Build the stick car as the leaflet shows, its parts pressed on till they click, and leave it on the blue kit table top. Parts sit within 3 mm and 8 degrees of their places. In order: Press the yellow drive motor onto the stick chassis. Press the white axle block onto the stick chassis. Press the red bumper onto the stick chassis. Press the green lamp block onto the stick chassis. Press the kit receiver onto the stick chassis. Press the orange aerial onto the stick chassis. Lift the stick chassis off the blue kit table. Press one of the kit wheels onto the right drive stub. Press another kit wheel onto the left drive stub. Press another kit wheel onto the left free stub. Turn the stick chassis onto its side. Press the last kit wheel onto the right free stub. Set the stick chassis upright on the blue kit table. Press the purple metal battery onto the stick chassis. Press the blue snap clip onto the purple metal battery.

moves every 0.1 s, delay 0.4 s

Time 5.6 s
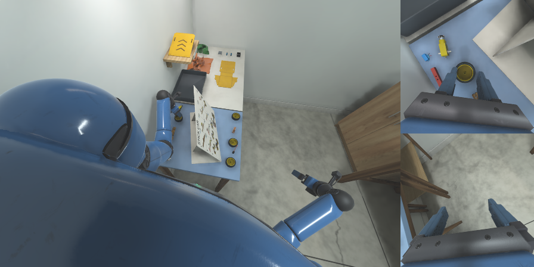C559 R639689293517583553586514451094e560653222 L458693410520594526570504429046e454642316

L499500515500494499500
L499500508500497500500
L499499505501498500500
hold
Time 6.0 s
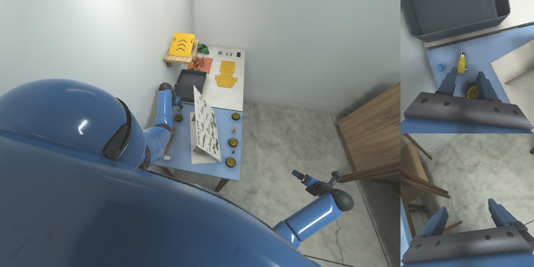C559 R639689293517583553586514451094e560653222 L457694425518594528583500445046e454634328

L500500501
hold
hold
hold
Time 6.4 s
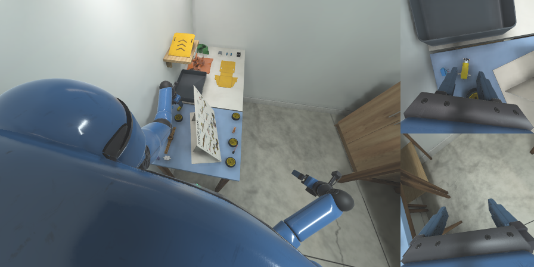C559 R639689293517583553586514451094e560653222 L456694429517594529586500449046e453630332

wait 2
L499508502500499500500
L499517504500498500500
L499520504500498500500
L500519505500498500500
L500516503500498500500
L500510501
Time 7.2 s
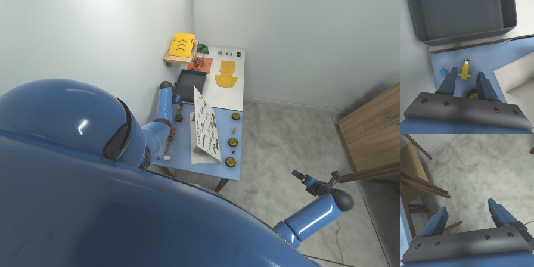C559 R639689293517583554586514451094e560653222 L456697430517594530587500450046e453629334

L500507500
L500504501
L500502500
hold
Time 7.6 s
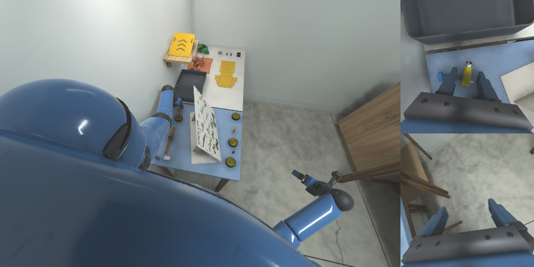C559 R639689293517583553586514451094e560653222 L456704431516594530588500452046e453625337

L500500500500500500460
L500500500500500500460
L500500500500500500460
hold
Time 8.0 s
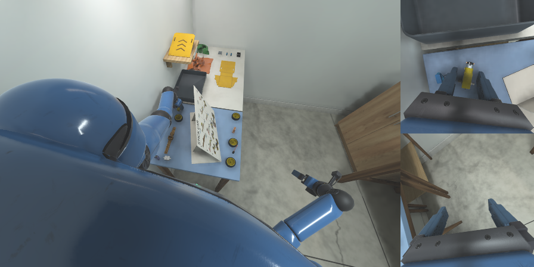C559 R639689293517583554586514451094e560653222 L456706431516594530588500452046e453624339

L500499500500500500465
hold
hold
hold
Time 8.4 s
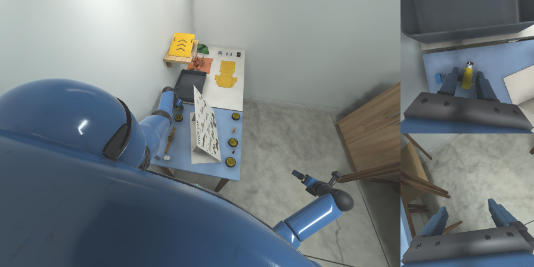C559 R639689293517583553586514451094e560653222 L456707431516594530588500452028e453624339

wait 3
L500492499
L499484499
L499484498
L499486499
L500491499
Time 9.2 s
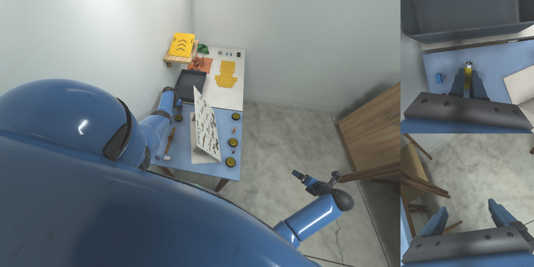C559 R639689293517583553586514451094e560653222 L456706431516594530588500452017e453624339

L500494500
hold
hold
hold
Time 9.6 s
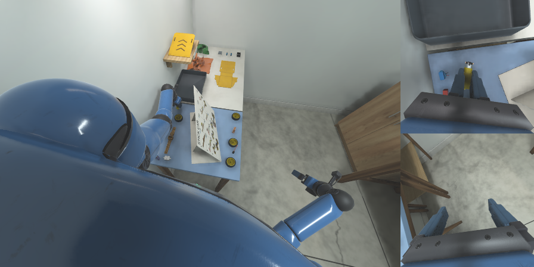C559 R639689293517583554586514451094e560653222 L456700431516594530588500452017e453627336

L500499500
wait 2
R500497500 L500498500
R500492500e500493500 L500492500e500493500
R500484500e500484500 L500484499e500484500
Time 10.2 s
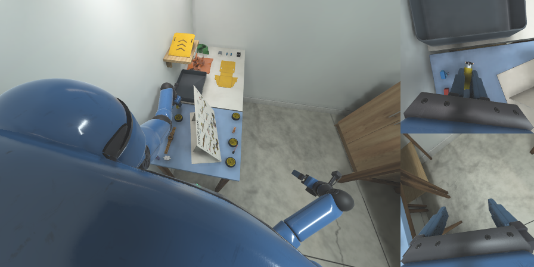C559 R639689293517583553586514451094e560653222 L456698431516594530588500452017e453628335

R500478499e500479500 L500477499e500479500
R500474499e501479500 L500474499e500480499
R500475499e501480500 L500475500e500480500
R500479500e500480500 L500480500e500480500
R500481500e500480500 L500481500e500480500
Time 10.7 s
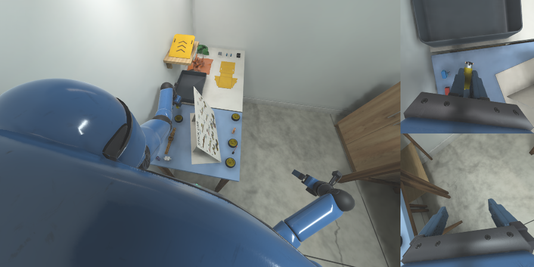C559 R638688293517583553586514451094e560652222 L456698431516594530588500452017e453627335

R500479500e500480500 L500479500e500480500
R500480500e500480500 L500480500e500480500
R500482500e500480500 L499481499e500479501
R500486500e499480499 L500486499e500478502
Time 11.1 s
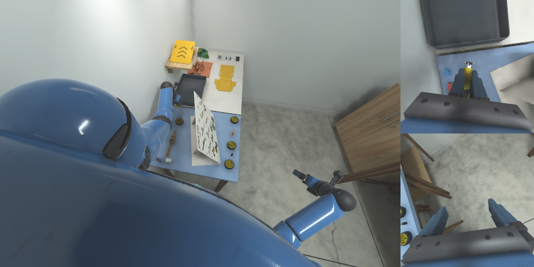C559 R638687293517583553586514451094e561652222 L456697431516594530588500452017e453627335

L500493500
hold
L500500500
hold
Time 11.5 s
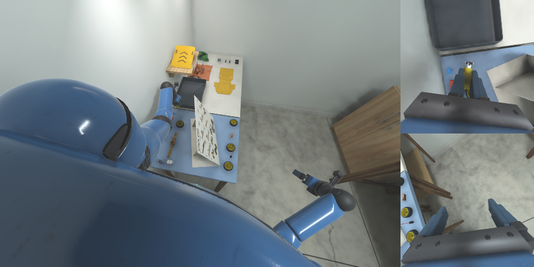C559 R639687293517583553586514451094e561653222 L456697431516594530588500452017e453628335

hold
L501502491500506500500
L502506481500512501500
L502512469499519501500
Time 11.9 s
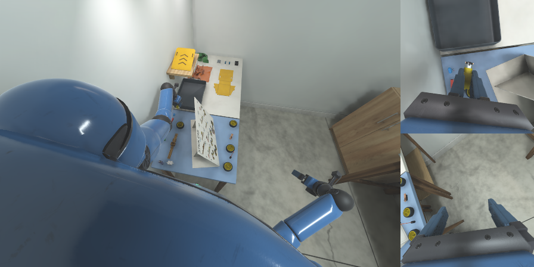C559 R639689293517583553586514451094e560653222 L456698431516594530588500452017e453628335

L503515461499526501500
L504518455499530502500
L504518454499533502500
L503514464498537501500
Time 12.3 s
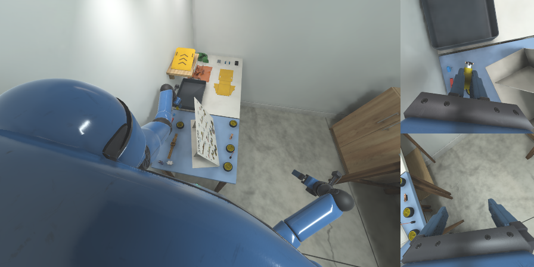C559 R639688293517583553586514451094e560653222 L457700427518594528583501445017e453631332

L502510476498541501500
L501507484498543501500
L499506488499543501500
L498505489499543501500
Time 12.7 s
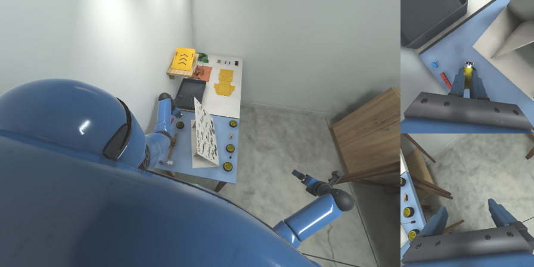C559 R639688293517583553586514451094e560653222 L458707408526595517551502414017e453640319

L498504489499543501500
L496504488499543501500
L493505486498543501500
L486506480498542500500
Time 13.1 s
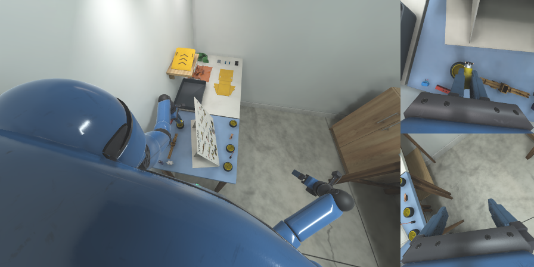C559 R639688293517583553586514451094e560653222 L458712399528596495481500402017e452635326

L479508473498543499500
L473510467498543499500
L470510466498541499500
L472509469498536499500
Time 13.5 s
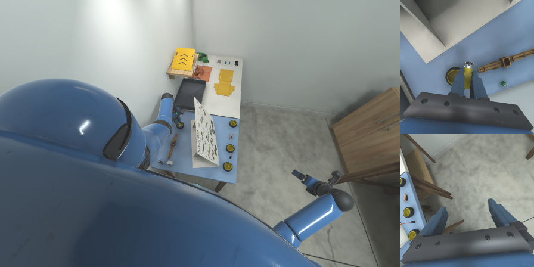C559 R639688293517583554586514451094e560653222 L457714394519596479431498428017e453631332

L476508476498529499500
L483509487498519499500
L490509495498510500500
L494507499499504500500
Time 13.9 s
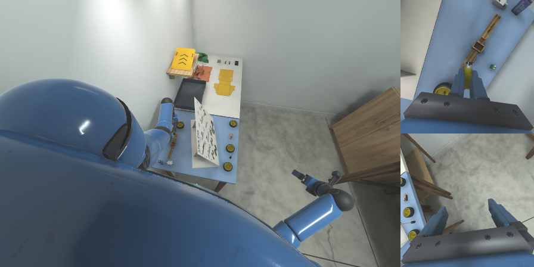C559 R639688293517583553586514451094e560653222 L444719379501595468400498492017e453639321

L496504500
L498501501500501500500
L499500500
hold
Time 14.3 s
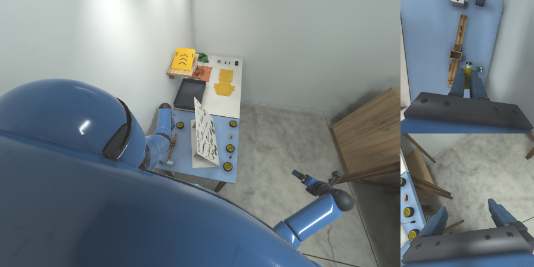C559 R639688293517583554586514451094e560653222 L438722374494594466401500516017e452640319

hold
hold
hold
hold
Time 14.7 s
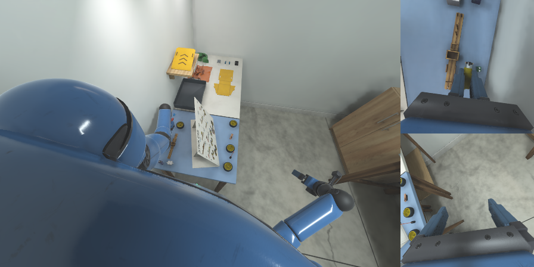C559 R639688293517583553586514451094e560653222 L437723374493594466402500518017e452639320

L508501499
L516502498
L521503497
L522503497500500499500
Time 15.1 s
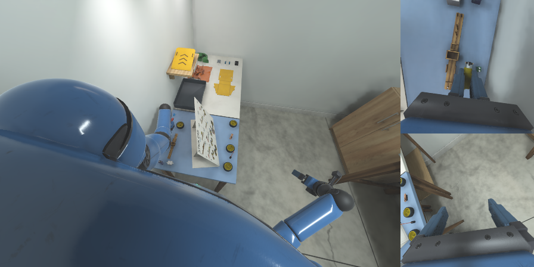C559 R639688293517583553586514451094e560653222 L437723374493594466402500518017e452639320

L517505497
L510506498
L504506500
L500505501
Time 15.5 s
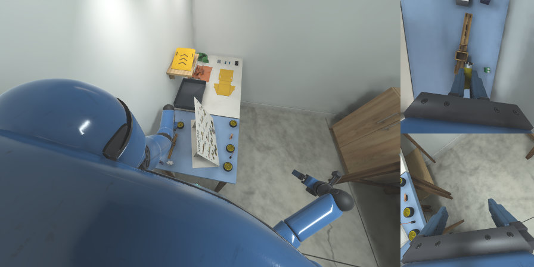C559 R639688293517583553586514451094e560653222 L444724373493594466402500518017e454640319

L499505500
L500504500501500500500
hold
hold
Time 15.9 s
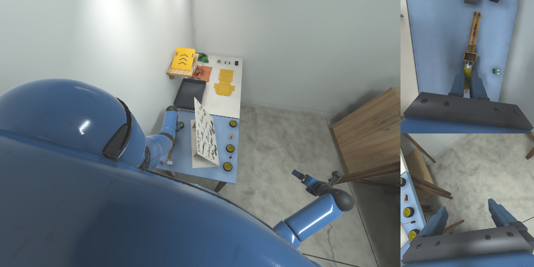C559 R639688293517583553586514451094e560653222 L448727373494594466402501518017e456640320

hold
hold
L500502500
L500504500
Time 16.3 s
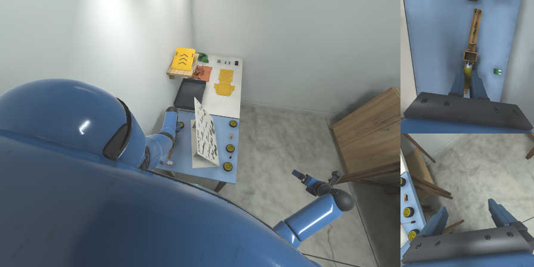C559 R639688293517583553586514451094e560653222 L448728373494594467402500518017e456640320

L500504500
L500504500
L500505499
L500507499
L500509499
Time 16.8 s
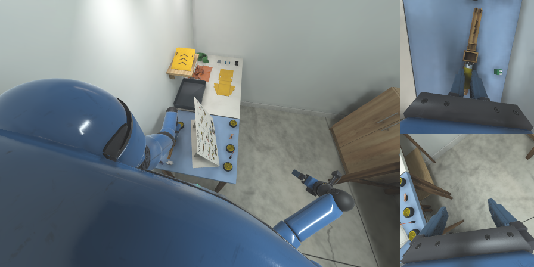C559 R639688293517583553586514451094e560653222 L448729373494594467402500518017e456639320

L500510499
hold
hold
L500507499
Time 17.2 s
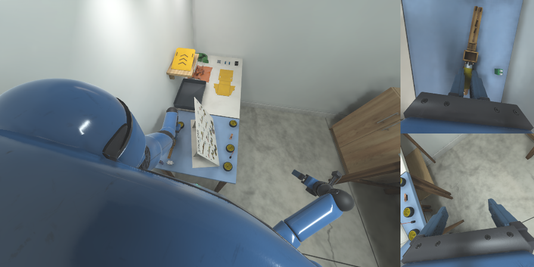C559 R638688293517583554586514451094e560653223 L448730374494594467402500518017e455638323

L500505499
R499499502 L500502499
L500500499500500500513
hold
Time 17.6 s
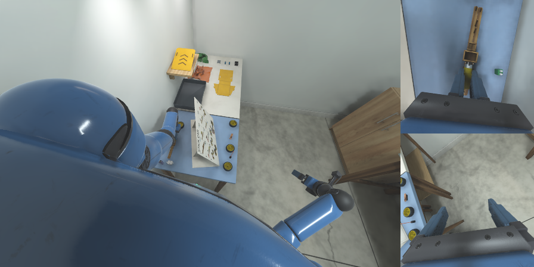C559 R638689293517583554586514451094e560653223 L447730374494594467402500518017e455638323

hold
L500499500
hold
hold
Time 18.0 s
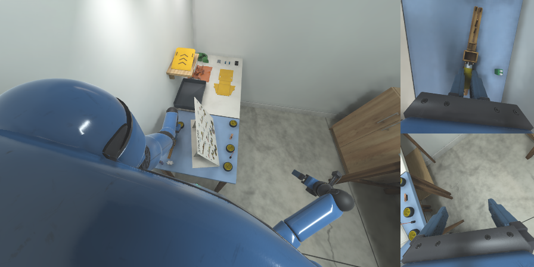C559 R638688293517583553586514451094e560653222 L448730373494594467402500518017e456639321

hold
L500494500
L500486501
L500478501
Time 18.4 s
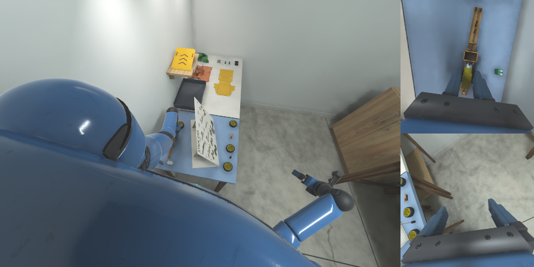C559 R638688293517583554586514451094e560653222 L448730373494594467402500518030e456639321

L500473500
L500473500
L500478499
L500484500
